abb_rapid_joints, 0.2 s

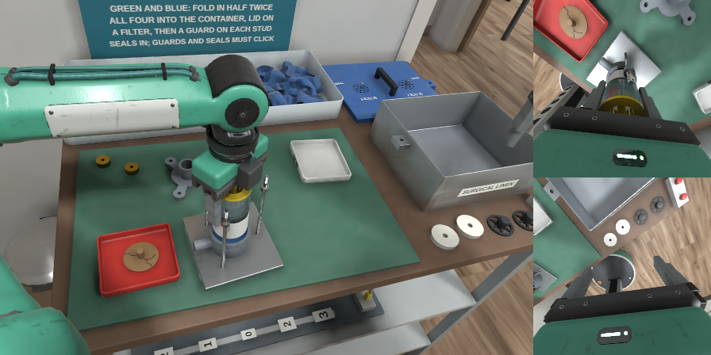R joints 107 44 -88 101 -76 101 -122, 571 -220 260, 0 0 -100, 0 -100 0, 110. L joints 96 58 -93 125 94 -89 -53, 463 245 116, -1 -1 -100, 87 -50 0, 58. Torso joints 595. Base. Camera 77 190 591, 70 1 -72, 13 -98 12
T_ROB_R: MoveAbsJ [106.7,44.5,-87.6,100.5,-75.6,101.4,-122.2], vmax, fine, tool0;
T_ROB_R: g_MoveTo 110.0;
T_ROB_L: MoveAbsJ [95.8,58.3,-93.2,125.2,93.9,-89.0,-53.0], vmax, fine, tool0;
T_ROB_L: g_MoveTo 57.5;
Set_torso [595.0];
Set_base [0.0,0.0,0.0];

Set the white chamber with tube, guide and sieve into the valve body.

T_ROB_L: MoveAbsJ [95.6,58.4,-93.7,125.4,93.4,-88.5,-53.0], vmax, fine, tool0;
T_ROB_L: g_MoveTo 47.6;
Set_base [0.0,0.2,0.0];
